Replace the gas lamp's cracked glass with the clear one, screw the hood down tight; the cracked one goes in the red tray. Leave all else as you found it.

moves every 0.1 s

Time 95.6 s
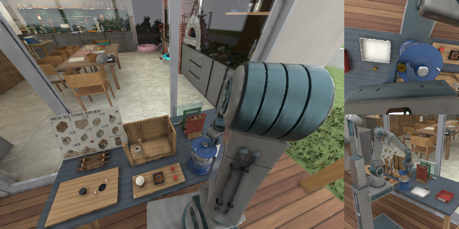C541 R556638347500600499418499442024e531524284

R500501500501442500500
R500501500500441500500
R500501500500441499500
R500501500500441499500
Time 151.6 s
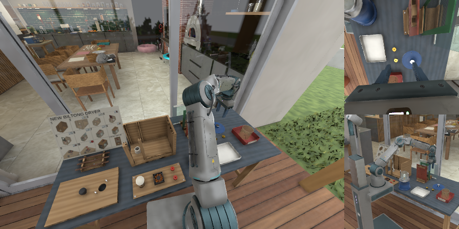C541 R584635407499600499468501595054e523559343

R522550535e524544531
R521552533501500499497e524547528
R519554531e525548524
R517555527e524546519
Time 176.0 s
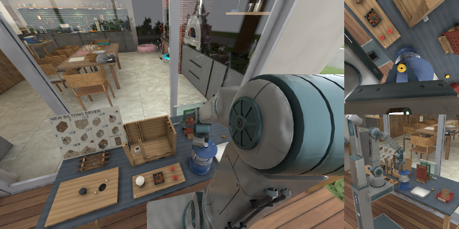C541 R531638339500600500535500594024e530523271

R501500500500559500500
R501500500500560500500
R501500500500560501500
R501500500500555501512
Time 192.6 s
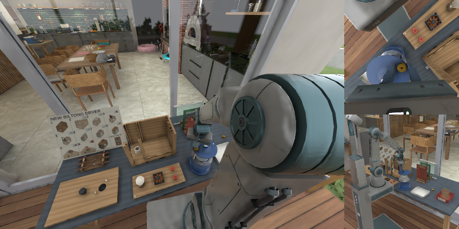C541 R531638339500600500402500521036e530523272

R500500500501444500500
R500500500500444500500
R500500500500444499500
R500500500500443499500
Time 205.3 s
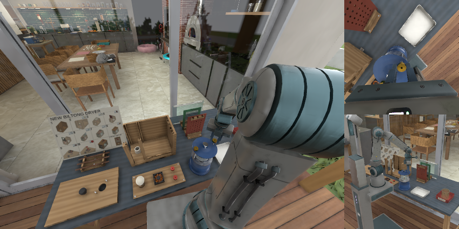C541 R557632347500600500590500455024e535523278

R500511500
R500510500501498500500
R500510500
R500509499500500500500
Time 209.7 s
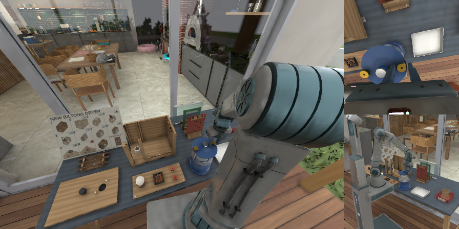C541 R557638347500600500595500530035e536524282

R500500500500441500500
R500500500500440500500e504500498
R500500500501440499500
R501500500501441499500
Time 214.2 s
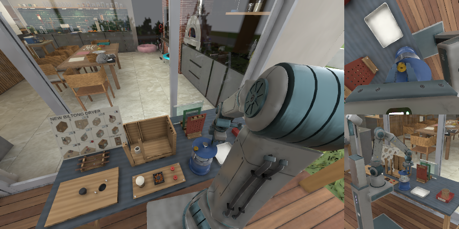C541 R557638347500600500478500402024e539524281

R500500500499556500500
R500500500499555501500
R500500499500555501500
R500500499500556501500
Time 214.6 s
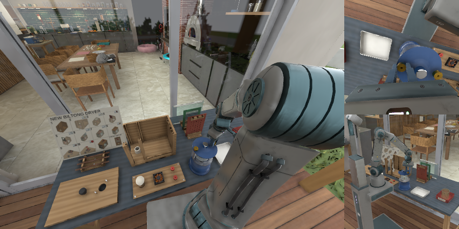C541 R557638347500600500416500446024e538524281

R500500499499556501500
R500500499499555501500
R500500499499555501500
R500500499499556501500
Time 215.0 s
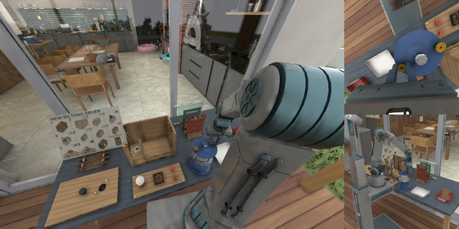C541 R557638347500600500402500521024e538524281

R500500499500556501500
R500500499500556501500
R500500499500555501500
R499500500500555501500
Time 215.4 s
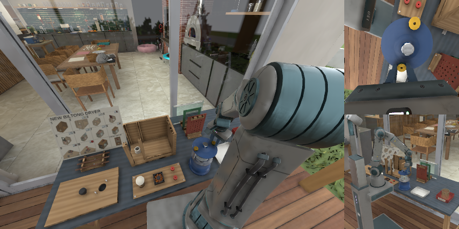C541 R557638347500600500446500584024e537524281

R499500500500555501500
R499500500500556501500
R499500500500556501500
R499500500500556501500
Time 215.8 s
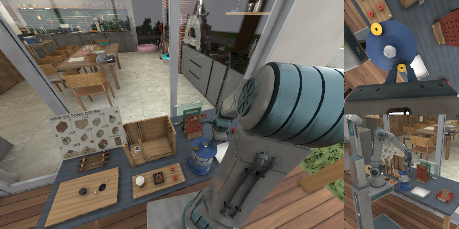C541 R557638347500600500521500598024e537524282

R500500500500555501500
R500500500500555501500
R500500500499555501500
R500500500499556501500
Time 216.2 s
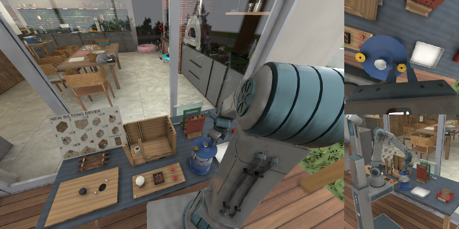C541 R557638347500600500584500555024e536524282

R500500500500556501500
R500500500500552500511
R500500500500533500500
R500500500500514501500
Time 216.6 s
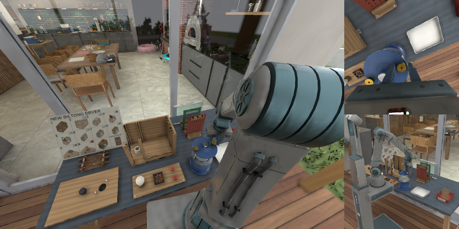C541 R557638347500600500600500491035e536524282

hold
R500500500500496500500
R500500500500476499500e504500499
R500500500500455499500
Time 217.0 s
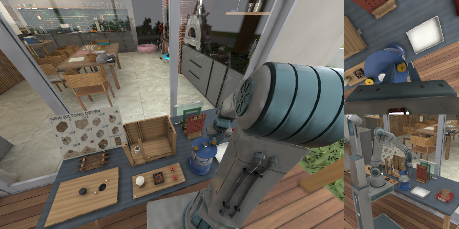C541 R556638347500600500600500501035e537524282

R501500500500444500500
R499500501500441500500
R499500500500440500500
R500500500500440500500
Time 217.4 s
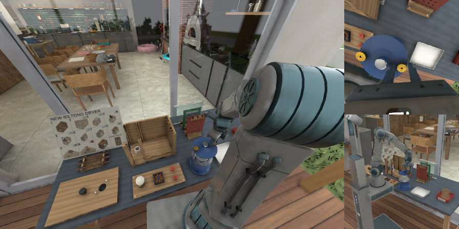C541 R557638347500600500568500573035e537524282

R500500500500441500500
R500500500501441500500
R500500499501441500500
R500500499500441500500
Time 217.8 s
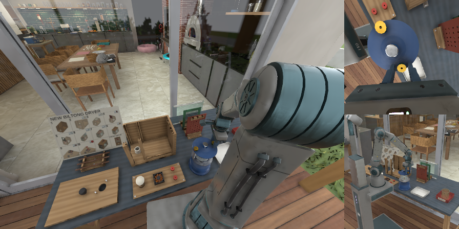C541 R557638347499600500492500600035e538524282

R500500500500440499500
R500500501500440499500
R500500500501441500500
R500500500500441500500
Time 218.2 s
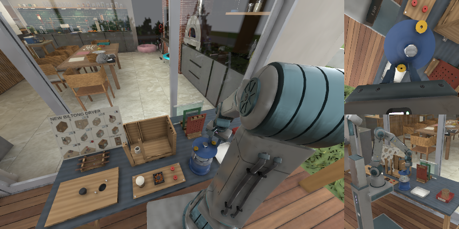C541 R557638347500600500420500560035e538524282

R501500500500441500500
R500500500500440499500
R500500500501440499500
R500500500501441500500
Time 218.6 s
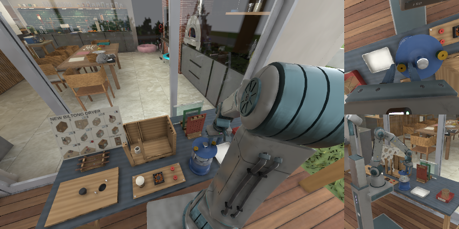C541 R557638347500600500402500481035e538524282

R500499500500441500500e504501498
R500500500500441499500
R500500499501441499500
R499500500501440500500
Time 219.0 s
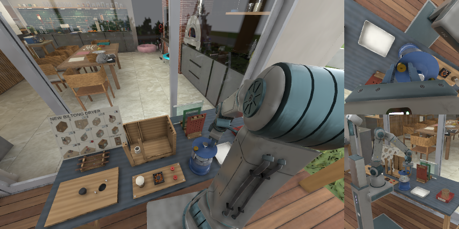C541 R557638347500600500448500415035e539524281

R500500500500440500500
R501500501500441499500
R500500500500441499500
R500499500501441500500
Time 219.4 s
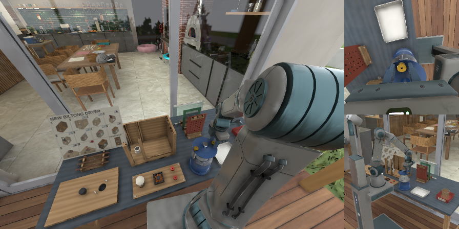C541 R557638347500600500529500404035e539524281

R500500500501441500500
R500500500501444500500e504500499
R500500500500463499500
hold
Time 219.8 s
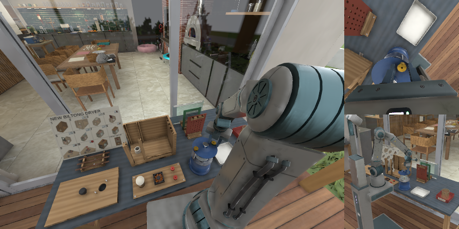C541 R557638347500600500585500447035e540524281

R500500500500498500500
hold
hold
hold
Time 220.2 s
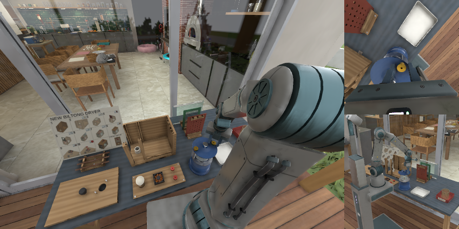C541 R557638347500600500586500449035e540524281

R500499500500500500465
hold
hold
R500500500
R500500500500504500500
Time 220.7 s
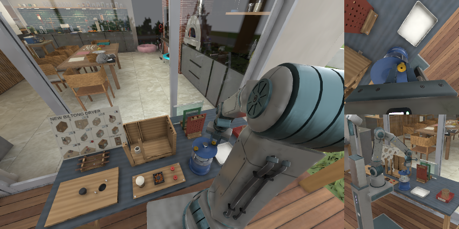C541 R557638347500600500586500449023e540524280

R500500500500523500500
R500500500500544500500
R500500500499556501500
R500500500499559501500
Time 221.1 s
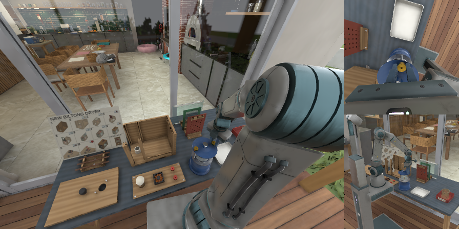C541 R557638347500600500550500413023e539524281

R500500500499560501500
R500500500500560500500
R500500500499559500500
R500500500499559501500
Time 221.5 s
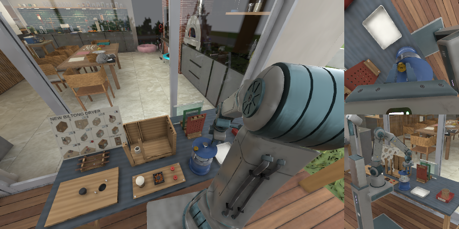C541 R557638347500600500469500405023e538524281

R500500500499559501500
R500500500499560501500
R500500500499560501500
R500500500499559501500
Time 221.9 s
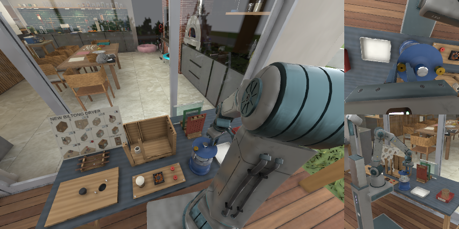C541 R557638347500600500409500460023e538524281

R500500500500559501500
R500500500500560501500
R500500500500560501500
R500500500500559501500
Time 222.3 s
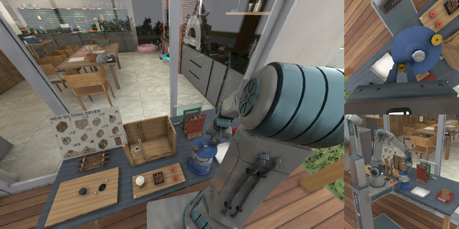C541 R557638347500600500409500541023e537524282

R500500500500559501500
R500500500500559501500
R500500500500560501500e503500499
R500500500500560501500
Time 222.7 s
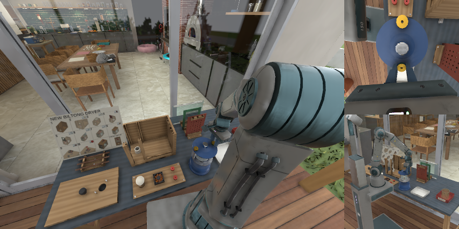C541 R557638347500600500469500595023e537524282

R500500500500560501500
R500500500500559501500
R500500500500559501500
R500500500500559501500
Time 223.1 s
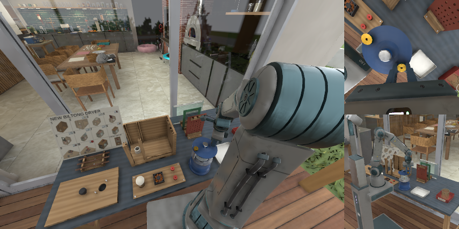C541 R557638347500600500550500587023e537524282

R500500500500559501500
R500500500500559501500
R500500500499560501500
R500500500499556501513
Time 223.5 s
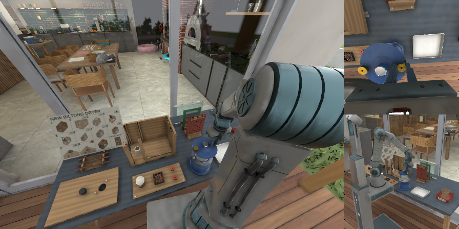C541 R557638347500600500598500521023e537524282

R500500500500536501500
R500500500500515500500
hold
R500500500500496500500
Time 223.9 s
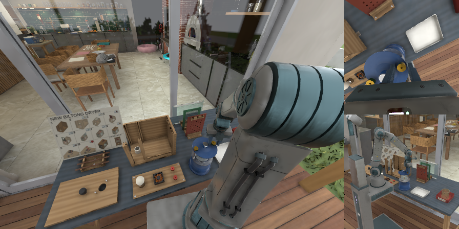C541 R557638347500600500599500489036e537524282

R500500500500476500500
R500500500500455500500
R500500500500443500500
R500500500500441500500
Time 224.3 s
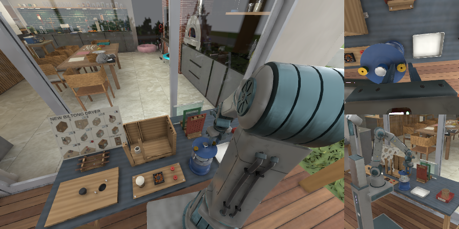C541 R557638347500600500592500540036e537524282

R500500500501441500500
R500500500501441500500
R500500500500441500500
R500500500500440499500
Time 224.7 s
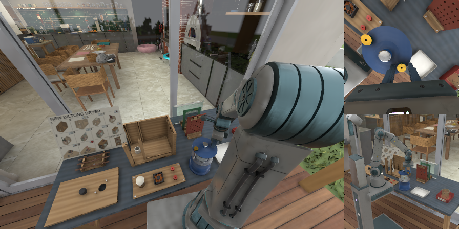C541 R557638347499600500533500595036e537524282

R500500500500440499500e504500499
R500500499500441500500
R501500499500441500500
R500500500500440500500
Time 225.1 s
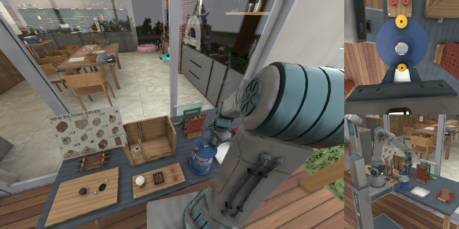C541 R557638347500600500451500587036e538524282

R499500500501440500500
R500500500501441500500
R500500500500441499500
R500500500500441499500
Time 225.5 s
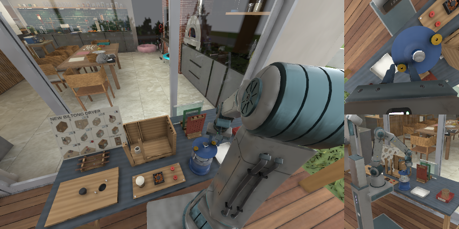C541 R557638347500600500403500522036e538524281

R500500500500441500500
R500500500500441500500
R500500500501440500500
R500500500501440500500
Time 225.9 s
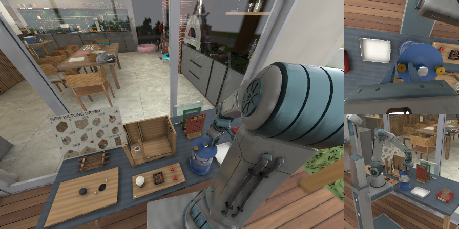C541 R557638347500600500418500443036e538524281

R500500500501441499500
R500500500500441499500e504500498
R500500500500441499500
R501500500500441500500
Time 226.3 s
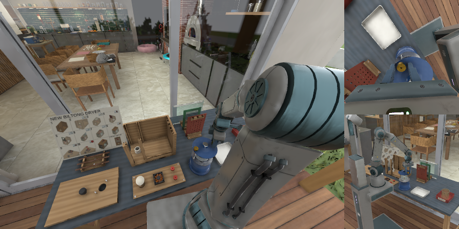C541 R557638347500600500487500401036e540524281

R500500500501440500500
R500499500501440500500
R500499500501441499500
R500500501500445499500
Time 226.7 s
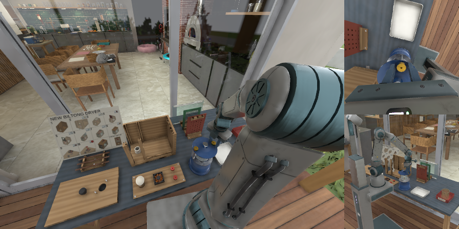C541 R557638347500600500565500424036e540524281

R500500500500464500500
R500500500500485500500
hold
R499500500500500500500
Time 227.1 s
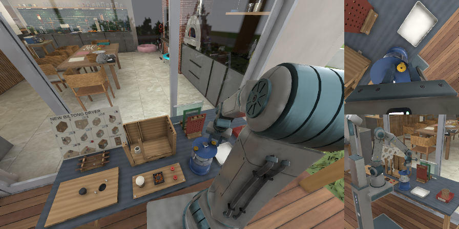C541 R557638347500600500586500449036e540524281

R500500500
hold
hold
hold
R501500500500500500465
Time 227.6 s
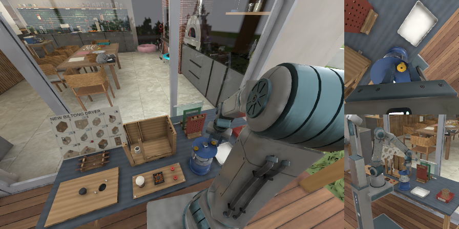C541 R557638347500600500586500449036e540524281

hold
hold
hold
R500500500500504500500
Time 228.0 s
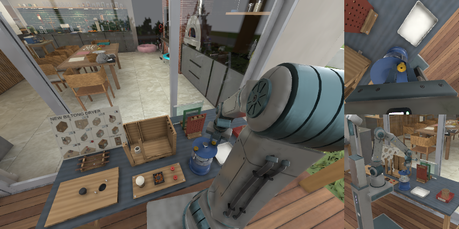C541 R557638347500600500586500449023e540524281

R500500500500523500500
R501500500500545500500
R501500500500557500500
R501500500500559501500
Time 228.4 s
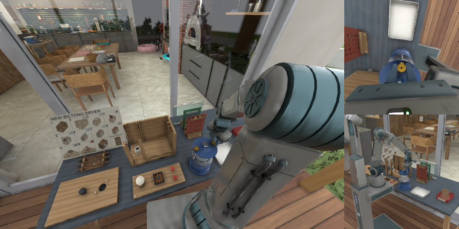C541 R557638347500600500540500409023e539524281

R501500500500559501500
R500500500499559501500
R501500500499559501500
R501500500499560501500
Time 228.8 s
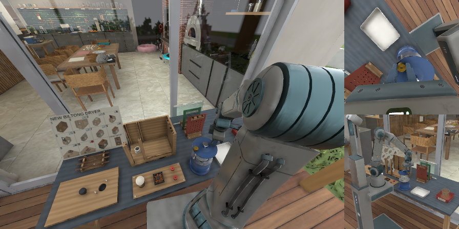C541 R557638347500600500460500408023e539524281

R501500500499560500500
R501500500499560500500
R501500500499559501500
R500500500499559501500
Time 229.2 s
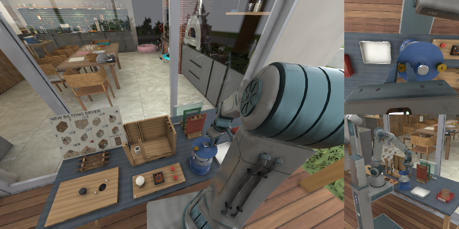C541 R557638347500600500405500469023e538524281

R500500500499559501500e503500500
R500500500499560501500
R501500500500560501500
R500500500500559501500
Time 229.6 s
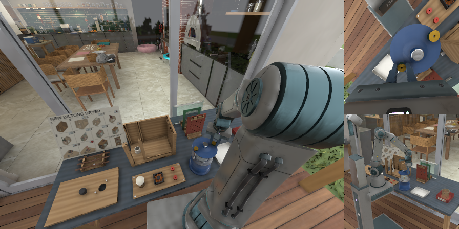C541 R557638347500600500413500550023e538524281

R500500500500559501500
R500500500500560501500
R500500500500560501500
R500500500500559501500
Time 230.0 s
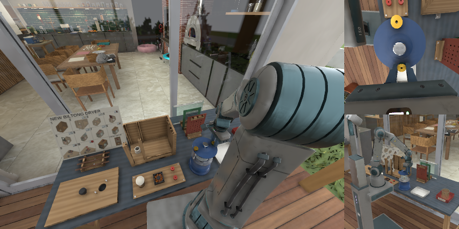C541 R557638347500600500479500598023e537524282

R500500500500559501500
R500500500500559501500
R500500500500560501500
R500500500500560501500
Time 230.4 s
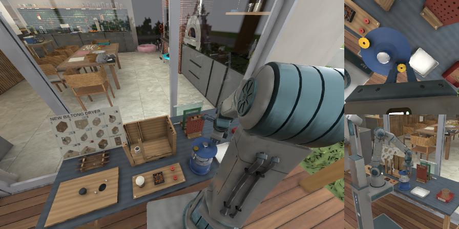C541 R557638347500600500558500581023e537524282

R500500500500560501500
R500500500500559501500
R500500500500559501500
R501500500500556501513
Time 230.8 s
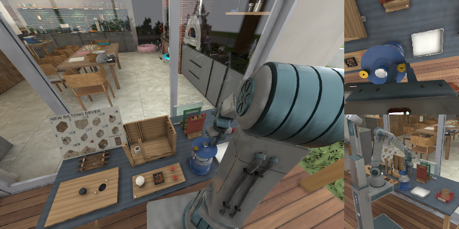C541 R557638347500600501599500511023e536524282

R501500500499536501500
R500500500500515501500
hold
R500500500500496500500
